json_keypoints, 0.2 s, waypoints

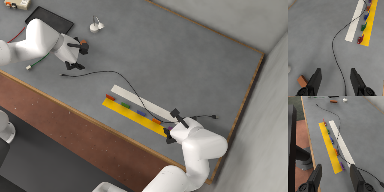R 421 -332 988, 26 61 -75, 95 -30 8, 64. L 488 170 953, 32 -47 -82, -90 -41 -11, 66. Camera -63 -373 2161, 41 16 -90, 51 -85 8
{"right": {"points": [390.4, -404.9, 1078.6, 381.5, -319.7, 984.7, 461.2, -344.9, 991.7]}, "left": {"points": [449.6, 227.1, 1051.9, 448.9, 152.8, 948.4, 526.3, 188.1, 957.9]}}

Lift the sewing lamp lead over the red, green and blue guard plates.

{"right": {"points": [414.6, -365.1, 1056.6, 414.5, -281.2, 966.2, 469.2, -296.5, 969.9]}, "left": {"points": [472.8, 207.8, 1035.0, 482.1, 131.1, 938.1, 539.0, 156.8, 943.4]}}
